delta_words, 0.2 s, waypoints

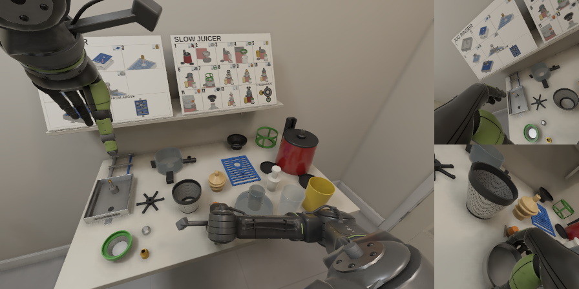R -4 598 335, 0 100 1, 1 -1 100, 81, tips 15 0 125, 21 96 126, 4 97 125, -13 92 121, -28 93 108. L -194 163 268, 0 100 0, 53 0 -85, 96, tips 15 12 123, 21 -106 124, 4 -106 125, -13 -107 122, -28 -104 102. Base. Head -32 36. Camera 618, 0 58 81, 100 0 0

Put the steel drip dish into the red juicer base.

R left 1 up 15 ccw 1 close 14t500513501i499490501m500493500r500497500l500499501 L right 0 tipaway 0 E500501
